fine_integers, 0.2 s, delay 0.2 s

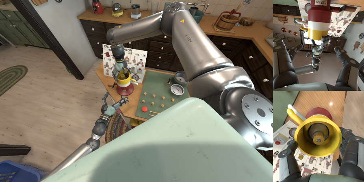R 607 -176 188, 0 0 -100, -4 100 0, 113, tips 0 -67 145, 23 60 147, 0 64 146, -23 60 147. L 475 -50 169, 73 -68 0, 68 73 -1, 93, tips 0 56 145, 23 -99 132, 0 -54 146, -23 -99 133. Base. Head -29 57. Camera 116 -33 740, 47 -26 -84, -48 -88 0
60694,-17636,18794,703,-31380,34,11348,0,-6725,14536,2303,6009,14678,0,6393,14629,-2303,5986,14666,47465,-4983,16918,5816,14914,-5964,9257,0,5621,14491,2303,-9883,13250,0,-5405,14629,-2303,-9880,13252,0,0,0,-4998,10007

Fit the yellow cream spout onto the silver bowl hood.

60696,-17628,18770,712,-31377,43,12610,0,-8063,14240,2303,7367,14614,0,7681,14500,-2303,7342,14604,47490,-4976,16897,5823,14921,-5958,9216,0,5600,14492,2303,-10265,12881,0,-5456,14602,-2303,-10264,12882,-2,-3,2,-4992,10007
